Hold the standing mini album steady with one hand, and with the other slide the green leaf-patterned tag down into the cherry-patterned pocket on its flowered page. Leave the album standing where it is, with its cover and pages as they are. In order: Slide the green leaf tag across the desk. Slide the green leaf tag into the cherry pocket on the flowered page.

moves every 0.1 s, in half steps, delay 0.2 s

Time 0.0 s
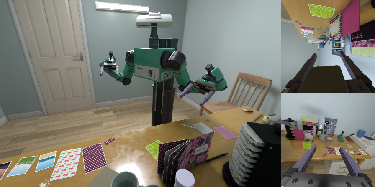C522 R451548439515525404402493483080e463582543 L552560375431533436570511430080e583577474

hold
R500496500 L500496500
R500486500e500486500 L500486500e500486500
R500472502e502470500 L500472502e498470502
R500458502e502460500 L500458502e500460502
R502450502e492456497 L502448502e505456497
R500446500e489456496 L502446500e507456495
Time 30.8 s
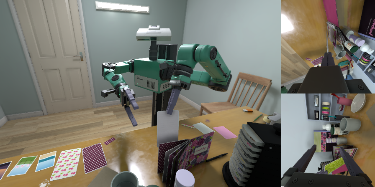C522 R495566348539528412494596528080e443549470 L526565357470590469521475406000e597549405

R501536504e502538498 Le482530485
R499532504e502536498 Le482530485
R500532502e502534498 Le480528484
R500530502e502532498 Le482524487
R501528504e502530498 Le486520489
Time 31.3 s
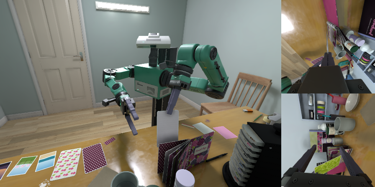C522 R495576348540528412494596528080e443560470 L526565357469590469521475406000e592557401

R499526504e502526498 Le487518492
R499524504e502524498 Le487516492
R502520502e502522498 L502500502e489514494
R502518502e502520498 Le491512494
R500514502e502518498
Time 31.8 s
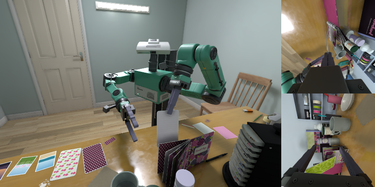C522 R495584348539528412494596528080e443567470 L526565357469590469521475405000e589561399

R499512504 L499500504
R499510504e500512498 Le494506497
R499506504
R500504502
hold
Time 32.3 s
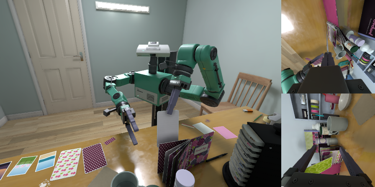C522 R495588348539528412494596528080e443570470 L526565357470590469521475406000e587563398

hold
hold
R510500500
R521502496
R536504490
R549506486
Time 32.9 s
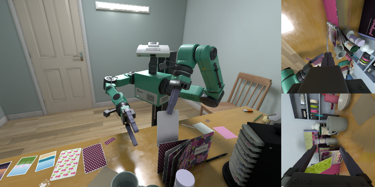C522 R496588348540528412494596528080e445571469 L526565357470590469521475406000e587563398

R554508483
R552508483
R542506483
R531504483
R525502486
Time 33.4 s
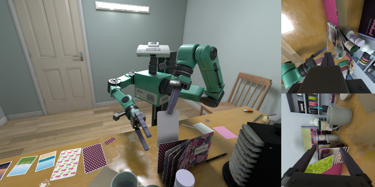C522 R509591343540528413494596528080e455574463 L526565357470590469521475406000e587563398

R522502488
R516502493
R509500495
hold
hold
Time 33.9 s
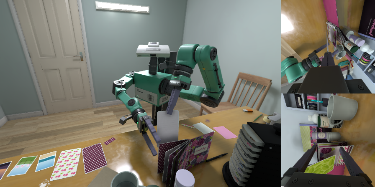C522 R515592339540528412494596528080e462575460 L526565357470590469521475406000e587563398

hold
R501500504
R501504504
R500506502
R500508502
R499506504
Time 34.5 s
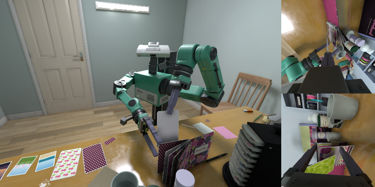C522 R515592339539528412494596528080e462576460 L526565357470590469521475406000e587563398

R499502504
R499500504
hold
R500500502
R500502502
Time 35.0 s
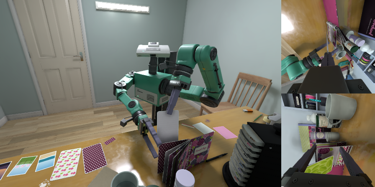C522 R515594339540528412494596528080e462577460 L526565357470590469521475406000e587563398

hold
hold
L500498498
R499500504 L503500492502500500500
R499502504 L504502487
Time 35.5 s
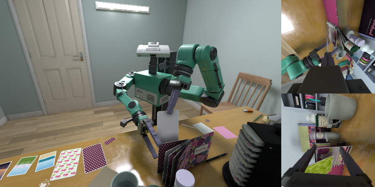C522 R515594338539528412494596528080e462577460 L526565356470590469521475406000e587563398

L507502481504502503500
R499504504 L508502477504502503500
L508504475504502503500
R500504502500500502500 L505502483
L502500488502500500500
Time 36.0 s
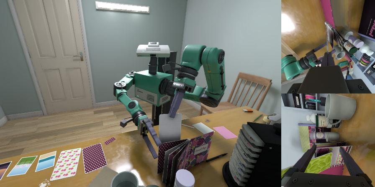C522 R515595339540527412495596527080e462578460 L528566351467591473520478404000e587563398

hold
hold
hold
L502500500
L503504496
L503508492
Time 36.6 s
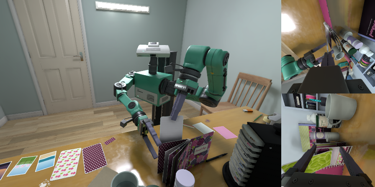C522 R515595339540527412494596526080e462578460 L528567349467591474520479404000e586563397

L503510492
L503512494
L501514496
L500514498
L500514500
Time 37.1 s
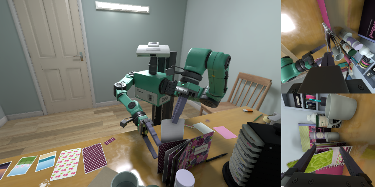C522 R515595339540527412494596526080e462578460 L529570347467591474520479404000e587564398

L500514502500498500500
L498512500
L498510498500498498500
L496510497501498496500
L496508497
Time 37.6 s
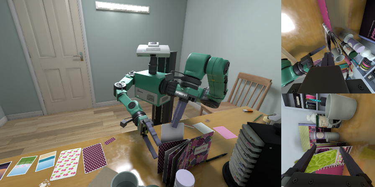C522 R515595339540527412494596526080e462578460 L529573346468591473521479404000e588566399

L498504500500500498500
L500502500
hold
hold
hold
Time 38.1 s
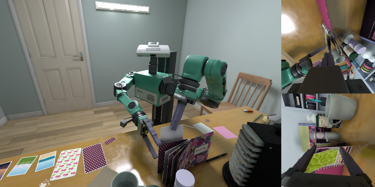C522 R515595339540527412494596526080e462578460 L528575346470592473521479404000e588565398

hold
L498500502498500498500
L496504501497500495500
L494510499493500495500
L494514497489500494500
L496518497485500493500
L500522500485500493500
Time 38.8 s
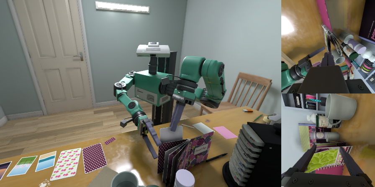C522 R515595339540527412494596526080e462578460 L527577345473591470520475405000e588566398

L500522500485500493500
L500522500487500496500
L502524500490500498500
L502522502
R502502502 L502520502
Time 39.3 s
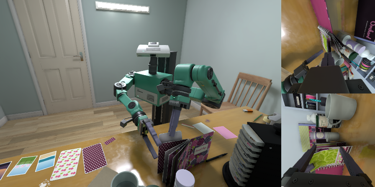C522 R515595339540527412494596526080e462578460 L527583345478588458519462410000e593569402

L500518500
L500514500
L500508502
L500504502
R502504502
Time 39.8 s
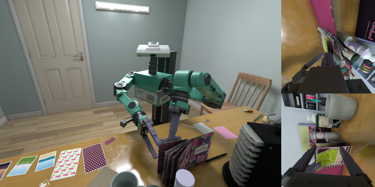C522 R515594339539527412494596527080e463578460 L527587345477587457519460410000e595570403

hold
hold
L499502506500500500510
L499500508500500500507
L499494506
L499486504
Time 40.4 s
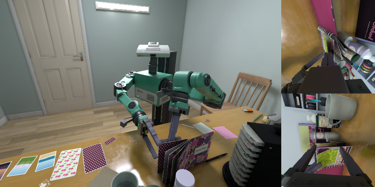C522 R515595339539527412494596526080e463578460 L527588345478587456519460410011e595570403

L499476504
L499468506500502500513
R499500504 L497460516496502499500
R499496504 L495458530492500497539
R499488504 L489458551487500496500
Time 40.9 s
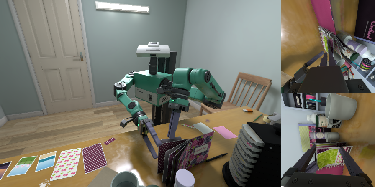C522 R515595338539527412494596527080e462578460 L527583346477587457518460410006e593569402

R499480506 L483462572482500497526
R493478515 L483472588480500497500
R486480522 L482478590482500497510
R472484532 L486486571487500496500
R463488540 L490492547492500497500
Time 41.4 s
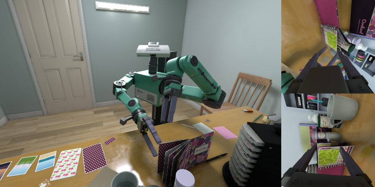C522 R514591340539527412494596527080e459575461 L523574363480580444517447417080e593567402

R454490545 L494496523
R447490546 L498498510500500500500
R443488545
R446490543
R457492535
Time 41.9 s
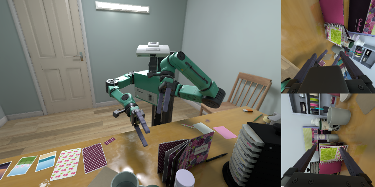C522 R502588350539527412494596527080e443574470 L522572371481578440516442420080e591566401

R474496524
R488498512
hold
hold
hold
